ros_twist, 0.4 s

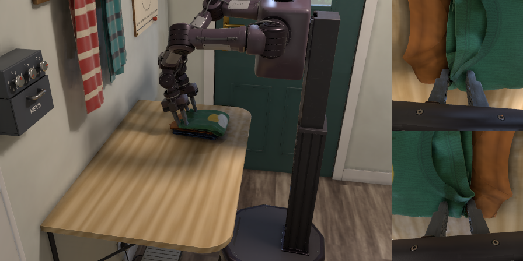R 432 -78 57, -31 0 -95, 95 0 -31, 28. L 437 59 56, -31 0 -95, -95 0 31, 24. Base. Camera -3 1570 861, 21 -86 -47, -97 -24 0

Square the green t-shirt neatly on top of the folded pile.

right_twist: {linear: {x: -0.002, y: 0.001, z: -0.001}, angular: {x: 0.00, y: 0.13, z: 0.00}}
right_gripper: {position: 0.022}
left_twist: {linear: {x: -0.004, y: -0.001, z: 0.000}, angular: {x: 0.01, y: 0.12, z: 0.00}}
left_gripper: {position: 0.018}
cmd_vel: {linear: {x: 0.000, y: 0.000}, angular: {z: 0.000}}
